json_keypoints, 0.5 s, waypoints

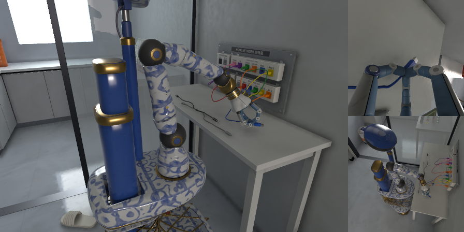R 412 -84 41, 47 -40 -79, -25 -92 31, 1, tips 0 -10 132, 5 3 130, -9 6 132. Base. Camera -255 -726 443, 37 84 -39, 91 -41 -1
{"arm": {"points": [355.6, -36.6, 136.1, 414.3, -74.3, 37.9, 408.9, -94.0, 44.6], "thumb": [0.0, -10.1, 132.0], "index": [5.0, 2.8, 129.6], "middle": [-8.7, 5.7, 132.2]}, "base": [0.0, 0.0, 0.000]}

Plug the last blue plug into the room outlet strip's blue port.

{"arm": {"points": [346.3, 20.8, 226.9, 403.7, -5.6, 124.4, 402.4, -24.6, 130.5], "thumb": [0.0, -3.6, 128.0], "index": [-1.5, -0.7, 125.1], "middle": [0.9, -0.8, 124.8]}, "base": [-0.2, -0.1, 0.000]}
